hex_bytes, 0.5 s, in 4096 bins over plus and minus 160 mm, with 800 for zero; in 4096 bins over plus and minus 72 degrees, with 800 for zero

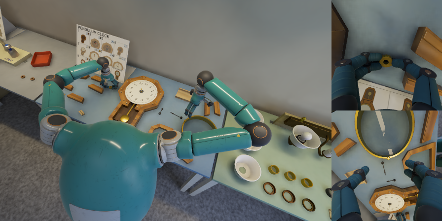R 207 710 505, -1 100 0, -62 -1 -78, 80, tips 0 -49 145, 12 48 146, -12 48 146. L -352 905 810, -1 100 0, -100 -1 -1, 19, tips 0 18 129, 12 -17 130, -12 -17 131. Base. Camera 907, 6 82 57, 100 -7 0

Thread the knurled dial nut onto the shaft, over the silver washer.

8008008008008008005D38008008008008008008008008008007FC5FC800800800F78800800800800800800800800800800800800
